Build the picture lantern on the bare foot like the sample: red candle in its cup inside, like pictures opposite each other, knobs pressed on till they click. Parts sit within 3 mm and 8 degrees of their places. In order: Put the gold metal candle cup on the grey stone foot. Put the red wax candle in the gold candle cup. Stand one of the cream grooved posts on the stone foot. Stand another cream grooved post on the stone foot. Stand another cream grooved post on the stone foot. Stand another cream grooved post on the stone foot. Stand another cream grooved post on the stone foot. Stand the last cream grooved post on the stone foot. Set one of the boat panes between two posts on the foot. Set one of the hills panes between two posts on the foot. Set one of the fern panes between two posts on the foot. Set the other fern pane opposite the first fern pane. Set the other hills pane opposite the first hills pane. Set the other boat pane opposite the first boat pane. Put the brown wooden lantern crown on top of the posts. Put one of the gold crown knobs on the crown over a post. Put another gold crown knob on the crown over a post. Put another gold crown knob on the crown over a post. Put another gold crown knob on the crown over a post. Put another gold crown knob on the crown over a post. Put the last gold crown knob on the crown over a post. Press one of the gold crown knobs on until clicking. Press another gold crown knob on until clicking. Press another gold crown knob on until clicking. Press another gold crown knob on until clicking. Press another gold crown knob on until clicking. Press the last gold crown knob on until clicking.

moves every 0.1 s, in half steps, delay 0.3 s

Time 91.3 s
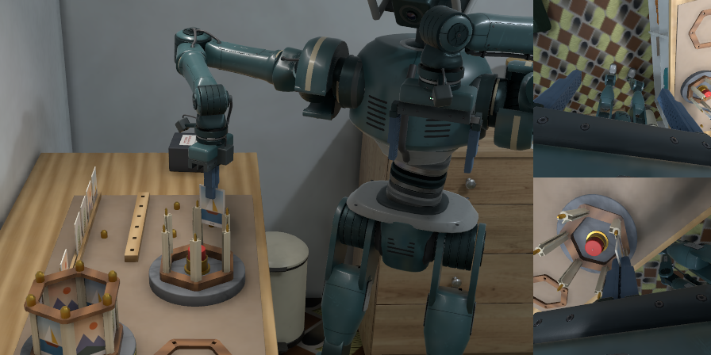C525 R473692631501600501545499589001e458628704 L566627540500600500407500537110e635585570

R500516500
hold
hold
R500500500500500500527
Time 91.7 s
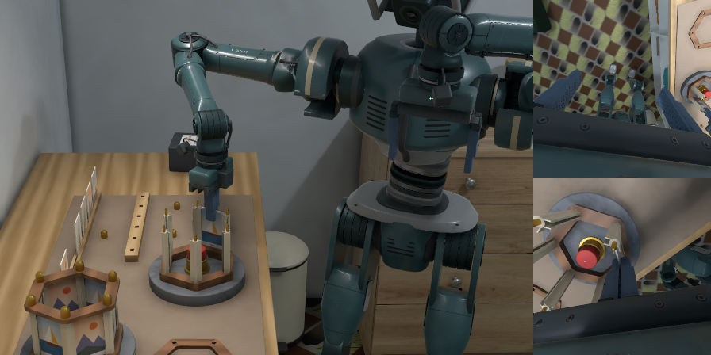C525 R473704632501600500545499590001e457630702 L566627540500600500407500537110e635585570

hold
R500498500
hold
hold
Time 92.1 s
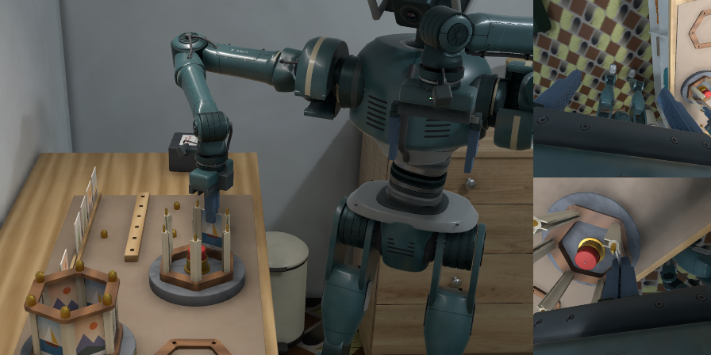C525 R474704632501600500545499590003e457630702 L566627540500600500407500537110e635585570

hold
R500498500
R500486500
R498468499
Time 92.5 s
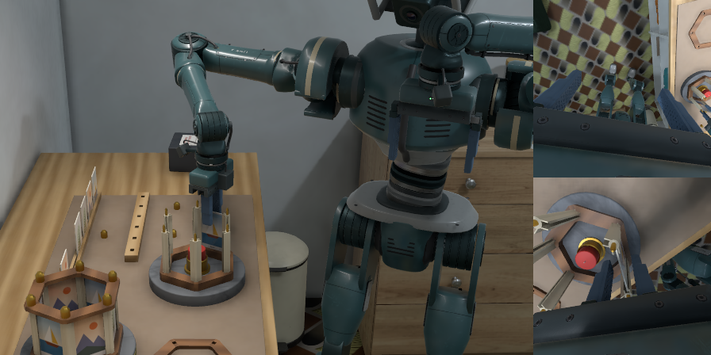C525 R474704632501600500545499590027e457630702 L566627540500600500407500537110e635585570

R489446496498504499500
R476434489499510497500
R454444481498520495500
R433464469495528492500
